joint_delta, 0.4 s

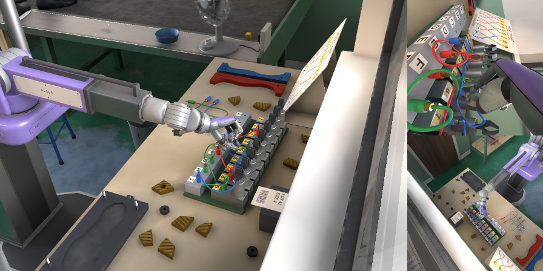R joints -1 87 151 48 -45 -110, 828 110 105, 66 -6 -75, 23 97 13, 0, tips 15 39 123, 17 56 121, 6 37 86, -9 32 78, -18 32 70. Torso joints 590. Base. Camera 1186 -884 962, -34 72 -61, 92 40 -4

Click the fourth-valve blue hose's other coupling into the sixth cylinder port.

R497575527355346681506t500491500i499510502m500500500r500500500l500500501 B500500500
